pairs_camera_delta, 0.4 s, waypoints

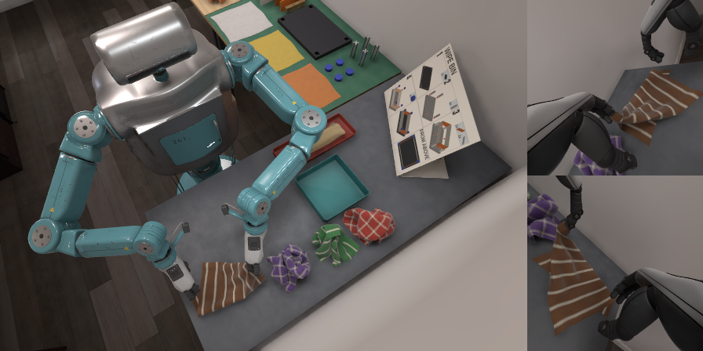R -222 319 879, 3 41 91, 49 79 -37, 44, tips 15 18 124, 21 76 125, 4 76 125. L -29 245 890, 4 39 92, -3 -92 39, 70, tips 15 -4 125, 21 -90 126, 4 -89 125. Base. Camera 1781, -5 -44 -90

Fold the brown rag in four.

R: position x=+26 y=+6 z=+45 rotation rx=-1.6 ry=+10.7 rz=+19.9 grip=-5 thumb thumb_x=+0 thumb_y=+4 thumb_z=+1 index index_x=+0 index_y=-3 index_z=+0 middle middle_x=+0 middle_y=-2 middle_z=+0 | L: position x=+0 y=+0 z=+0 grip=-1 thumb thumb_x=+0 thumb_y=+1 thumb_z=+0 index index_x=+0 index_y=+0 index_z=+0 middle middle_x=+0 middle_y=-1 middle_z=+0 | base forward=+0 left=+0 turn_left=+0.0
